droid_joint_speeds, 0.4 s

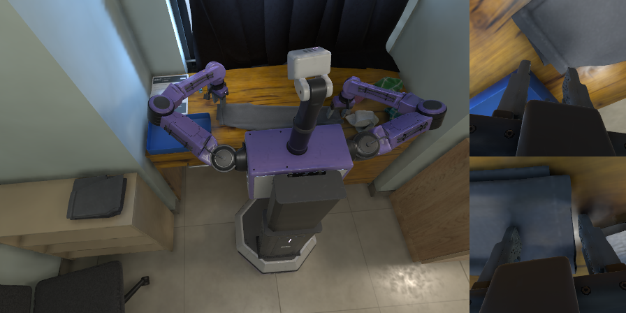R joints 112 75 49 114 -65 -80 59, 431 -332 19, -1 8 -100, 1 -100 -8, 68. L joints 120 53 53 104 -50 -89 25, 501 265 110, 0 1 -100, -70 -71 0, 40. Torso joints 657. Base. Camera -386 203 1179, 47 1 -88, -7 -100 -4

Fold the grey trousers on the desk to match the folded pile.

[-0.03, -0.02, -0.01, -0.01, -0.02, 0.04, -0.01, 0.28, 0.00, 0.00, 0.00, 0.00, 0.00, 0.00, 0.00, 0.58, 0.000, 0.000, 0.000, 0.000]
